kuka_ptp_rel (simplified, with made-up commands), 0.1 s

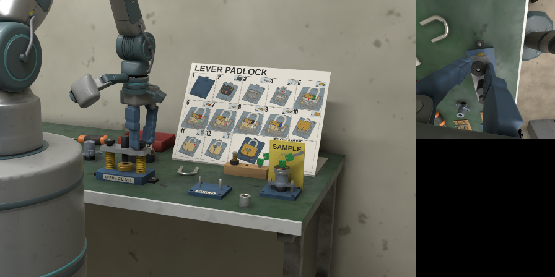R joints -5 36 119 2 24 -74, 494 46 102, 0 2 -100, -98 21 0, 28. Torso joints 248. Base. Camera -743 -943 518, 82 51 -25, 53 -85 1

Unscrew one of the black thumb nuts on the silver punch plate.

PTP_REL {A1 0.27, A2 0.01, A3 -0.06, A4 -0.35, A5 0.03, A6 -12.45}
GRIP(23.4)
